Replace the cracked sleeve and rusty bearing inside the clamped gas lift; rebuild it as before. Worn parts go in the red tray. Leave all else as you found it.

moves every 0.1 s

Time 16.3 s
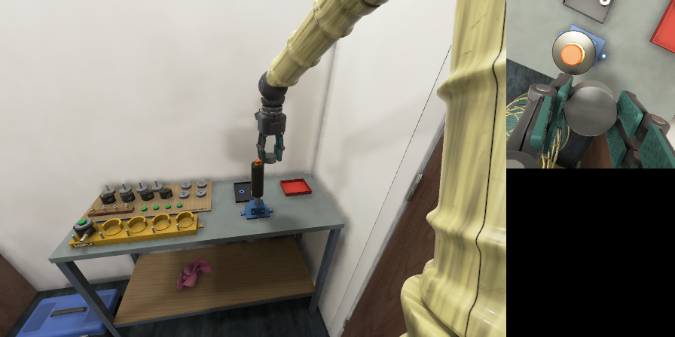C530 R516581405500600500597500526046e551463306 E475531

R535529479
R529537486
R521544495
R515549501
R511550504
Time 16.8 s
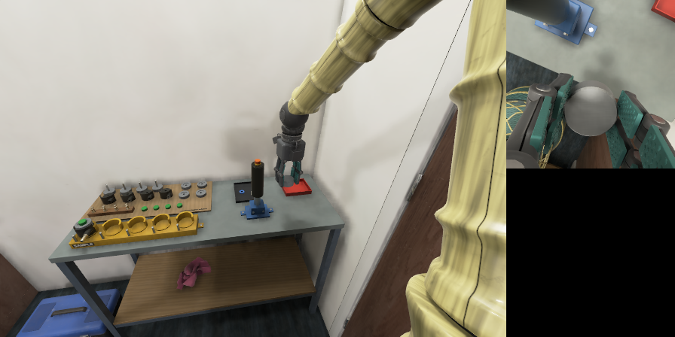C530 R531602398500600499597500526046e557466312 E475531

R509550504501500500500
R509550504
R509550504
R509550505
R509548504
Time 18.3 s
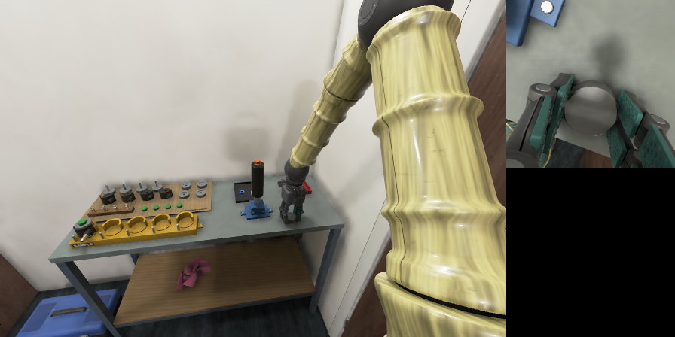C530 R538648402500600500597500526046e554487342 E475531

R500502500500500500523
hold
hold
hold
hold
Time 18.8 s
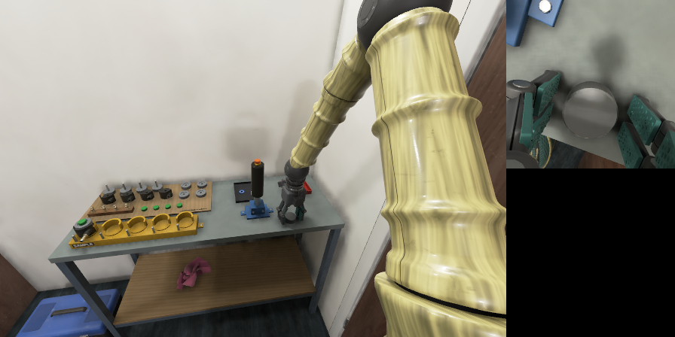C530 R538649402500600500597500526070e554487342 E475531

hold
R499493500
R500481500
R499468498500500500470e510483480
R496459498
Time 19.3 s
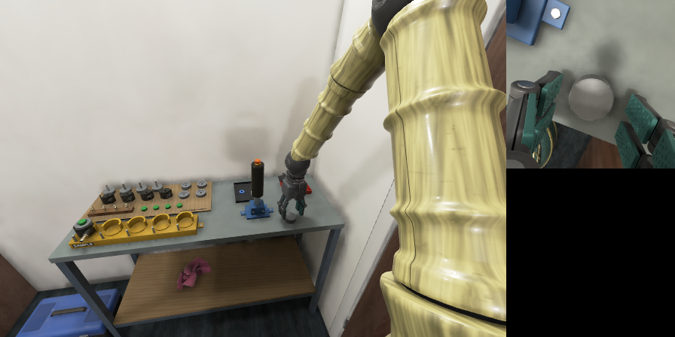C530 R538641401500600500597500526065e556483337 E475531

R493453497
R490448496
R488446495
R488445495
R488446496
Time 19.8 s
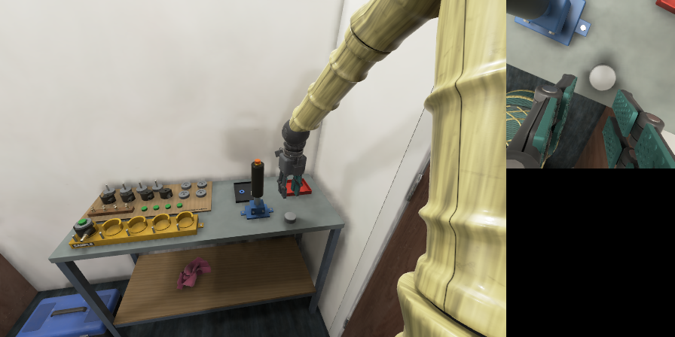C530 R532610399500600500597500526040e557469318 E475531

R488446496
R486447497
R482448499
R475454507e493493486
R466464516e486499501
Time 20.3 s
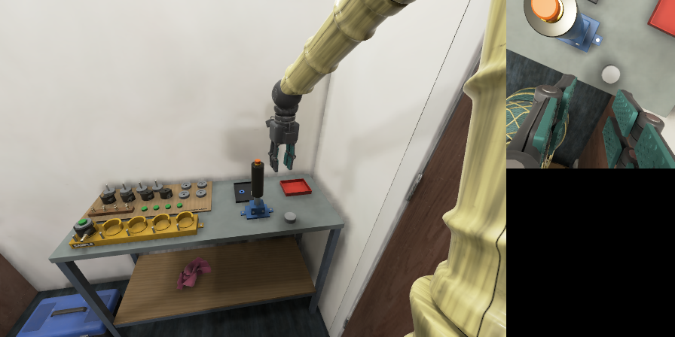C530 R523584400500600500597500526040e555462304 E475531

R460478525
R458491530
R464503526
R476513518
R488518510
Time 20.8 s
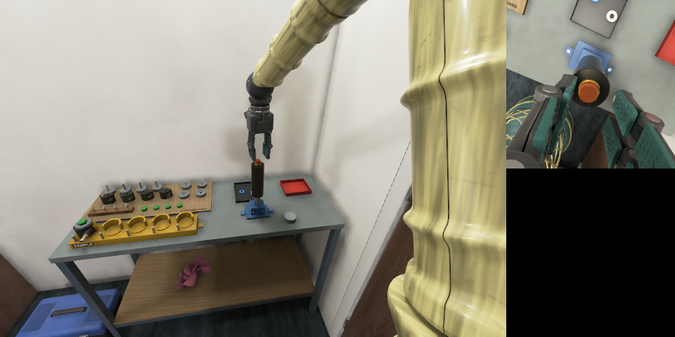C530 R504582413500600500597500526040e543466313 E475531

R495518503
R499514500
hold
hold
hold
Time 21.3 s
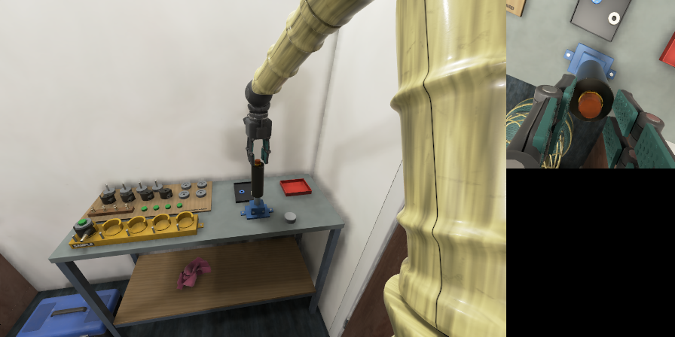C530 R504586413500600500597500526040e541468316 E475531

R500500499500500500470
hold
hold
hold
hold
hold
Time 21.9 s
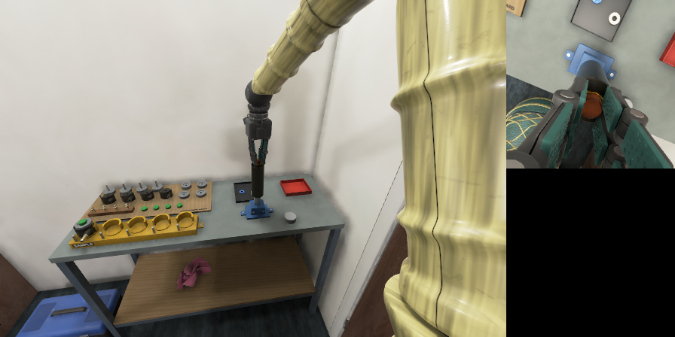C530 R504586413500600500597500526018e541468316 E475531

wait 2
R500496500
R500493500
R500490500
R501487500
R500490499
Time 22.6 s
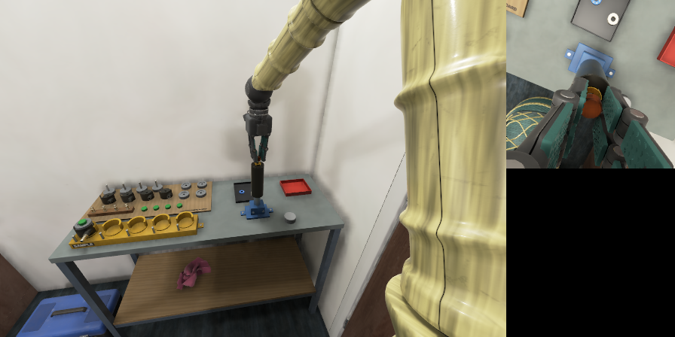C530 R504583414500600500597500526018e542467315 E475531

R499493500
R500495500
R500498499
hold
hold
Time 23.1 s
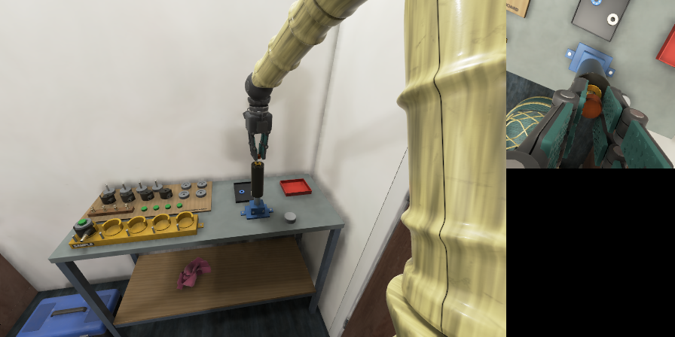C530 R504581413500600500597500526018e542466314 E475531

hold
hold
R486498503
R472499506
R462507508
R459517508
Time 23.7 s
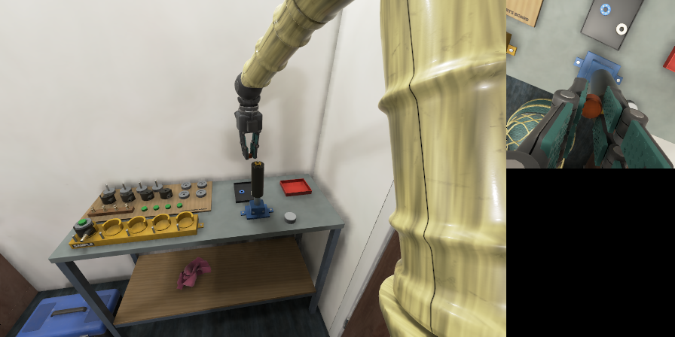C530 R494582416500600500597500526018e535469317 E475531

R466531507
R474541506
R481546505
R484548503
R485549502
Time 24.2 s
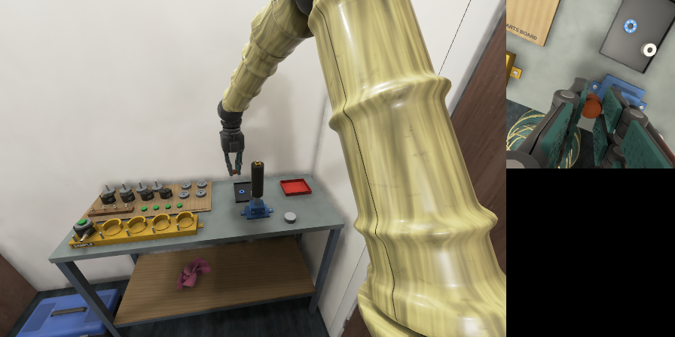C530 R479604419500600499597500526018e522478329 E475531

R485548503
R485548503
R485548503
R485548503
R486545502e487527521
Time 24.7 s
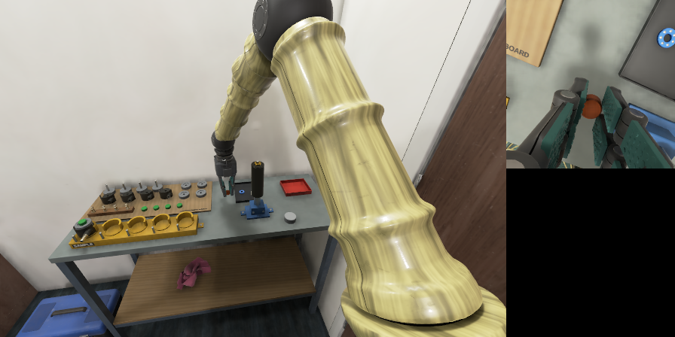C530 R472628421500600500597500526018e511492341 E475531

R490536502e492522517
R495526501e493515511
R498519500
R499517499
R500513500
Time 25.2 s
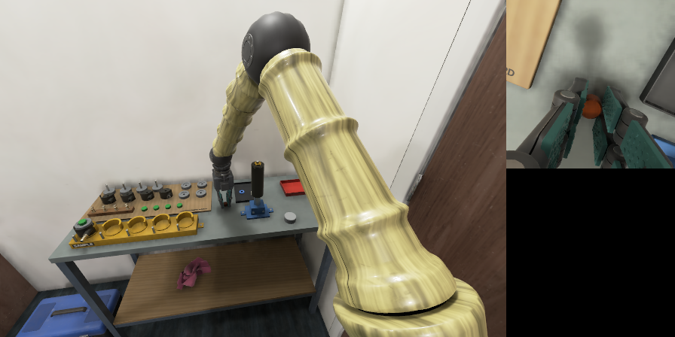C530 R468646422500600500597500526018e508501348 E475531

R500509500
R500504499
hold
hold
hold
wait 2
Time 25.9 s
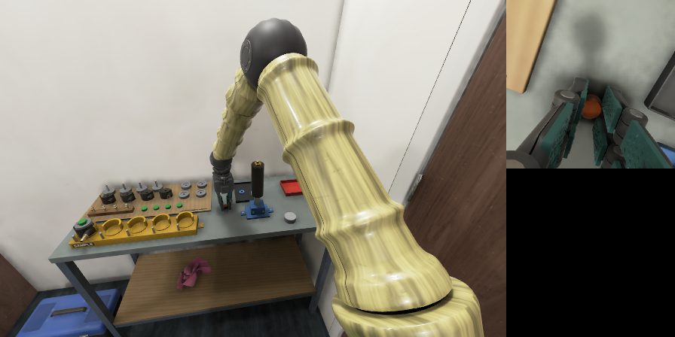C530 R468648421500600500597500526018e507503349 E475531

R500500500500500500522
hold
hold
hold
R500492500
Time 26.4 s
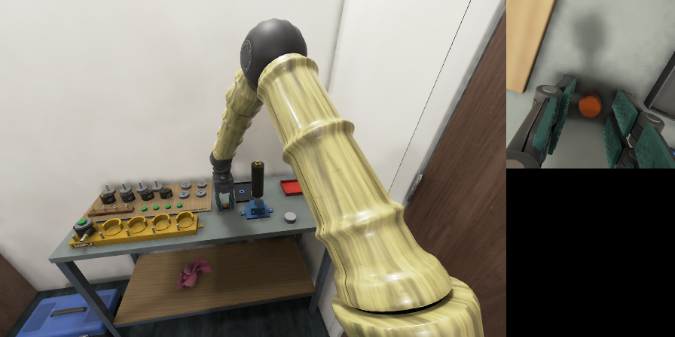C530 R468648421500600500597500526040e507503349 E475531

R500479499
R502465497
R504456494
R506452492
R508450491
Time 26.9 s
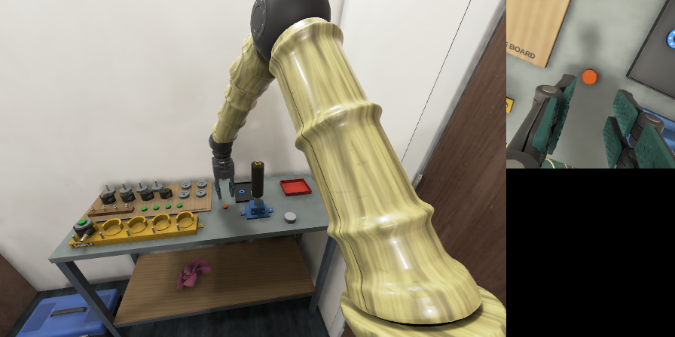C530 R470627419500600500597500526040e512491340 E475531

R508450490
R508449490
R508449491
R508449491
R512451491
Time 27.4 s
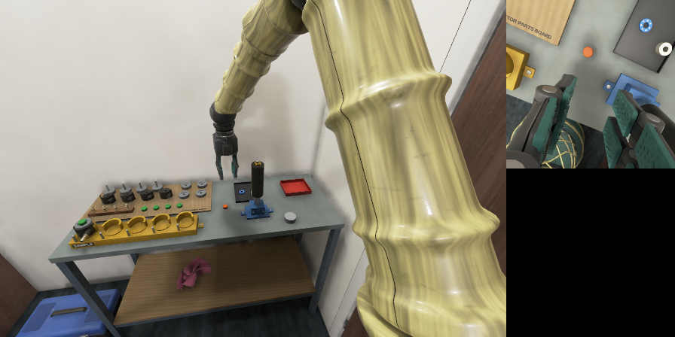C530 R475599414500600500597500526040e520476325 E475531

R518453493
R528459496
R538468499
R544478502
R545487504
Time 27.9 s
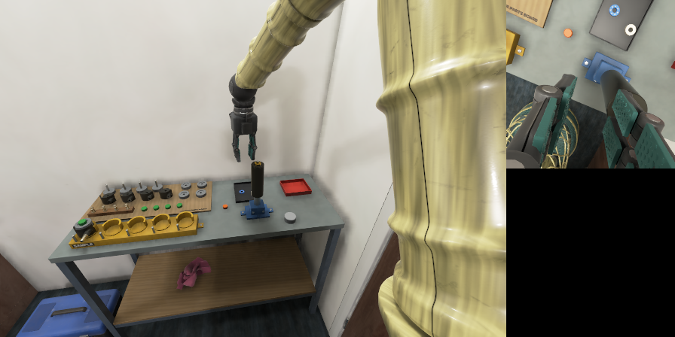C530 R494581412499600500597501526040e534467315 E475531

R538498504
R525508503
R513517502
R504522501
R500518500
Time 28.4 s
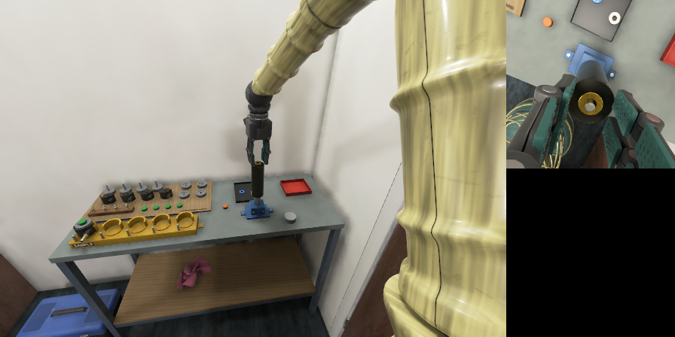C530 R504588413500600500597500526040e541468317 E475531

R499508499
hold
R499501500500500500472
hold
R500501500
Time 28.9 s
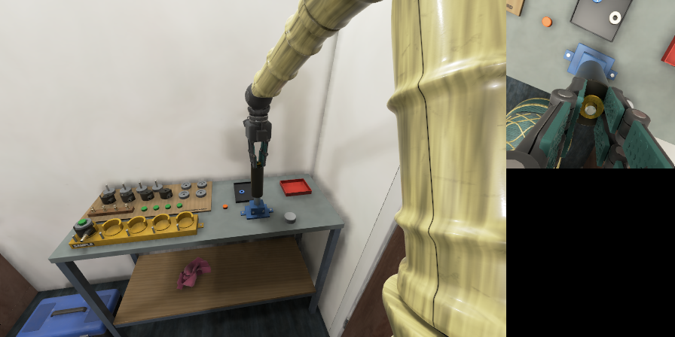C530 R504589413500600500597500526020e541468317 E475531

hold
hold
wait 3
R500490500e505498497
R499479499
R495476497
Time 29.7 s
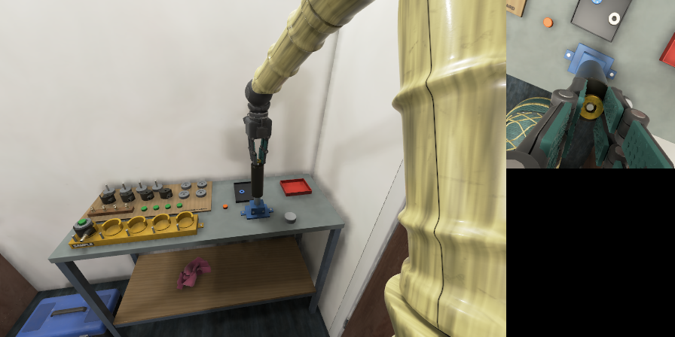C530 R504584413500600500597500526020e542467315 E475531

R487482495
R478495493
R473508490
R469522486
R467533482
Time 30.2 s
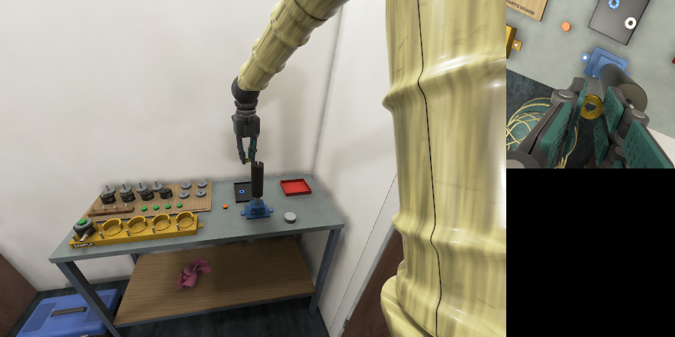C530 R492585409500600500597500526020e534467314 E475531

R475543483
R485549484
R493551486
R497552486
R498553486
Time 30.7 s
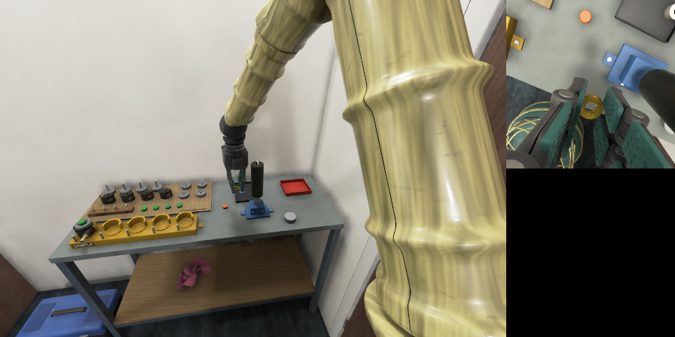C530 R484611400500600500597500526020e524472321 E475531

R498553486
R498553486
R498551487
R498543490
R499533493
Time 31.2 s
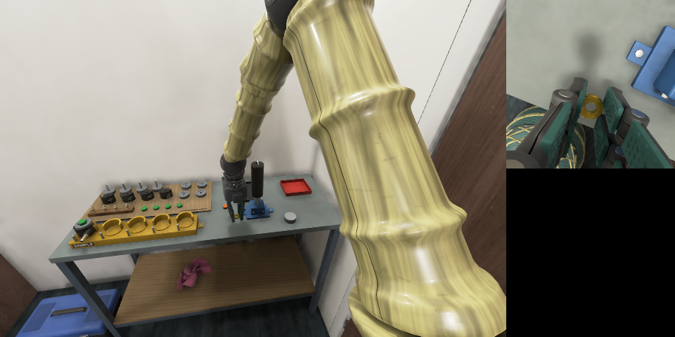C530 R483639394500600500597500526020e515483332 E475531

R500525496
R500520498
R499515499
R499510500
R500504500
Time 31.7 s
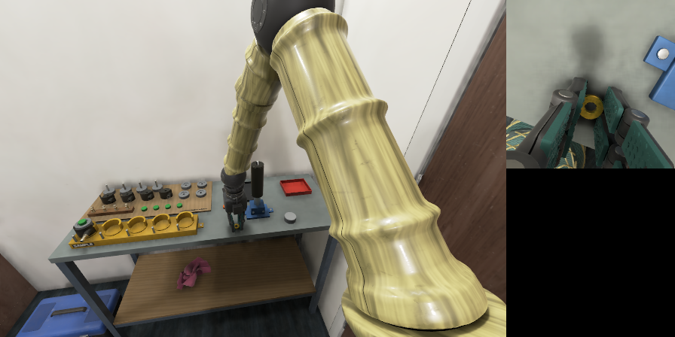C530 R482650393500600500597500526020e512489337 E475531

hold
hold
R500501500500500500520
hold
hold
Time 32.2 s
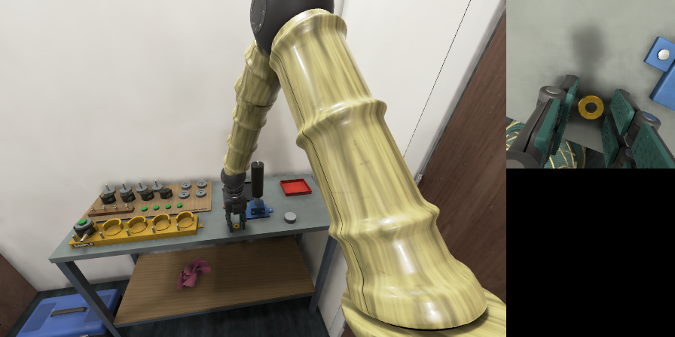C530 R482650393500600500597500526040e512489338 E475531

hold
R501494500
R501481499
R502466499500500500532
R504456498e520475477
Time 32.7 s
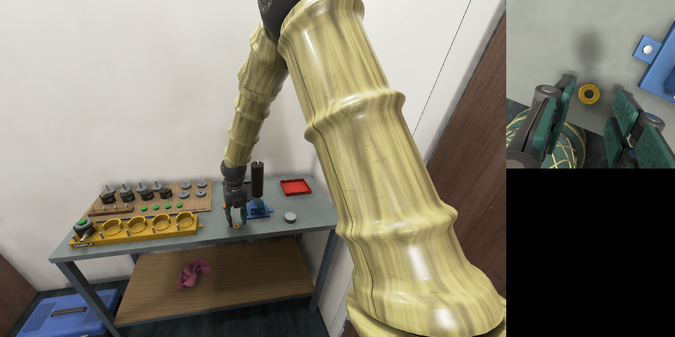C530 R483639392500600500597500526046e514484333 E475531

R506451498e524473474
R508449498e522473471
R508449497
R508449497
R508449498
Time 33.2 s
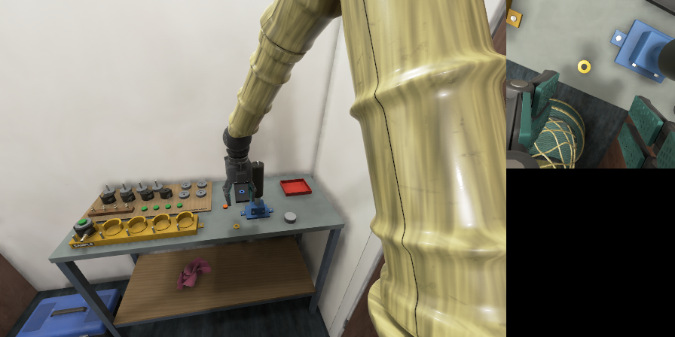C530 R487611391500600500597500526072e526470317 E475531

R509449498
R510450501
R512451508
R516457518
R519466530
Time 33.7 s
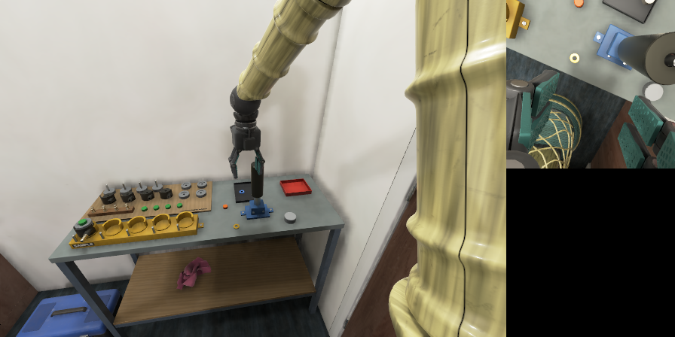C530 R495585396500600500597500526072e536462304 E475531

R521477538
R521487542
R516498535
R511509523
R505519512
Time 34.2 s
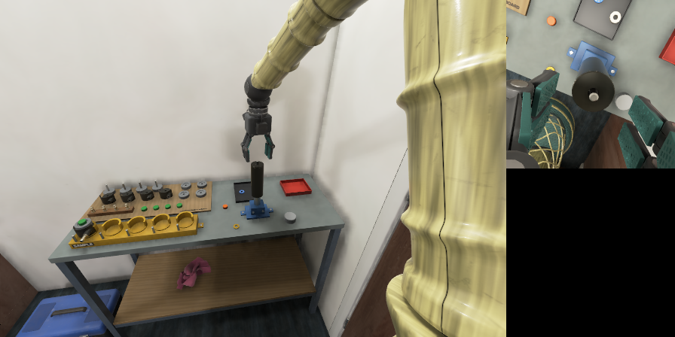C530 R504583413500600499597500526072e542466314 E475531

R501525504
R500525500
R500521499
R499514499
hold
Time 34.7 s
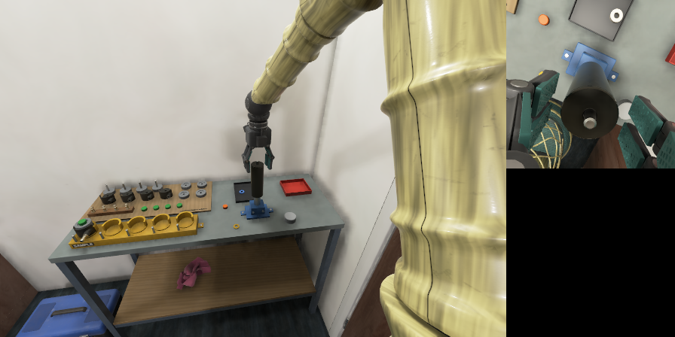C530 R504594413500600499597500526072e540470320 E475531

hold
R500499500500500500466
hold
hold
hold
